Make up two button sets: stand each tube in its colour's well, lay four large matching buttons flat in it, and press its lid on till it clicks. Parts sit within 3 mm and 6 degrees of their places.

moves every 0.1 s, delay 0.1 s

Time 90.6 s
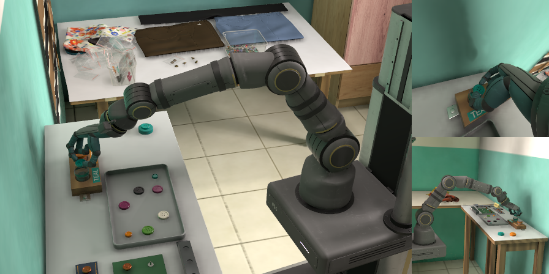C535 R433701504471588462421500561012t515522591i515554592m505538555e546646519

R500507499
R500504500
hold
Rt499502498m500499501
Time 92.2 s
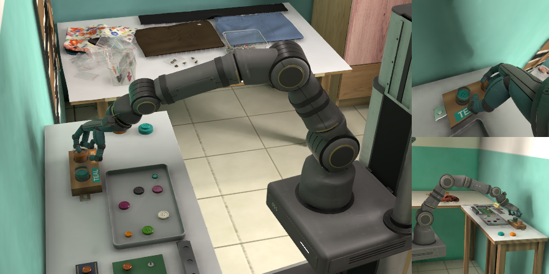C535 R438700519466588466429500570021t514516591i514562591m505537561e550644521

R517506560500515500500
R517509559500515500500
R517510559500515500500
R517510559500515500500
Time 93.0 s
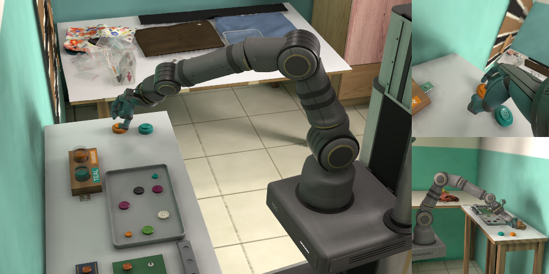C535 R449706558456587478456501590021t514516591i514563591m505536562e555641526

hold
R500500501
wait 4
R499500499
hold
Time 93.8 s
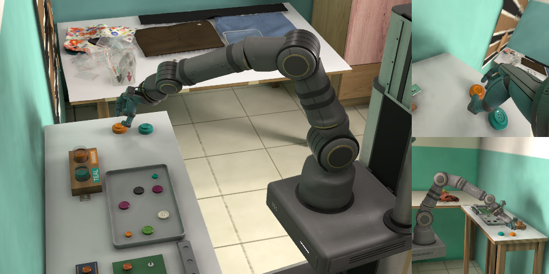C535 R449706558456587479457500590021t514516591i514563591m505536562e555641526

hold
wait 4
R496506506
R494513511
R494517510501500500500
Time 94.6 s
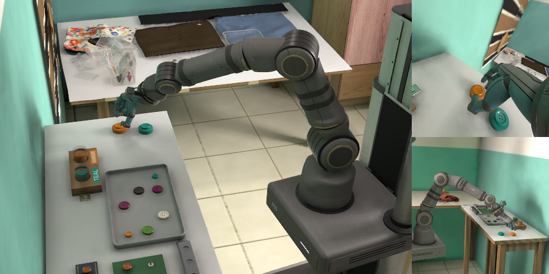C535 R447709561456587479457500590021t514516591i514563591m505536562e553642527

R497515506
hold
hold
hold
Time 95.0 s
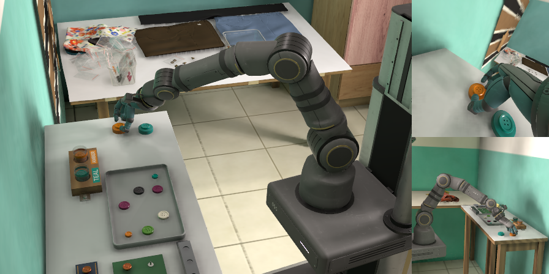C535 R447712562456588479457500590021t514516591i514563591m505536562e550643526

R499501500t500503499i500498500
R499502500t500506499i500495500
Rt500505500
Ri501495500
Rt499498500i500499500
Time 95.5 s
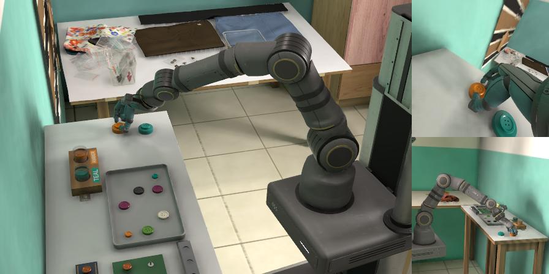C535 R447712562456587479457500590015t515520591i514559591m505536562e550643526

Rt499500499i500498499m500500499
Rt500503499i501496499m500500497
R500500500t500504499
R500497500m500500497
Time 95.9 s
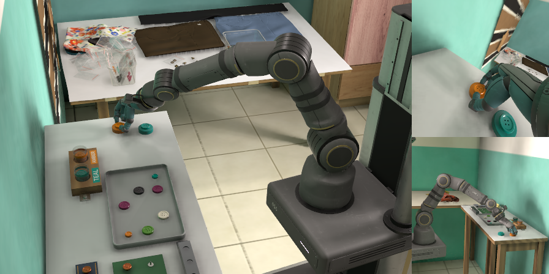C535 R447713562456588479457500590012t514522590i515556591m505536560e550643526

R499493499t500501500m500500497
R497487495500499500500t500502500i500498500
R495483489500497500500m500500498
R490481477500493500500i500497500
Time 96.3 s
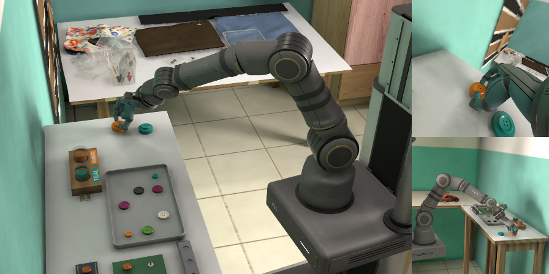C535 R446710560457588479456500590011t514523590i515555591m505537557e551643527

R485481465500489500500t500502499i500497499
R480481455500486500500
R479481452500485500500t500503499i500496499
R480481453499484500500i501496498m500501499
